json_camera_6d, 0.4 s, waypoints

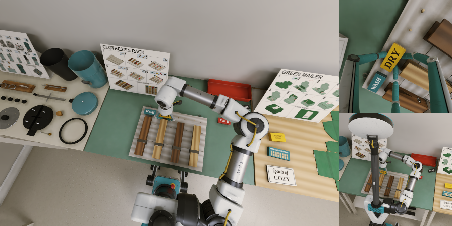R -26 22 830, -3 31 95, -18 93 -31, 38, tips 0 -32 200, 19 13 198, -19 12 199. Base. Camera 1635, 0 -36 -93
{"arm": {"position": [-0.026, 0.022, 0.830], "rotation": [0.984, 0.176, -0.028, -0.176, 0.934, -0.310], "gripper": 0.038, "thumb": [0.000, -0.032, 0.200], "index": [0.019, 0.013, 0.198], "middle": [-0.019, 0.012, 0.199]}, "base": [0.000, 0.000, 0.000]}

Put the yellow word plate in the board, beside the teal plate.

{"arm": {"position": [-0.026, 0.022, 0.831], "rotation": [0.984, 0.176, -0.029, -0.176, 0.934, -0.311], "gripper": 0.043, "thumb": [0.000, -0.035, 0.199], "index": [0.022, 0.014, 0.198], "middle": [-0.022, 0.013, 0.199]}, "base": [0.000, 0.000, 0.000]}
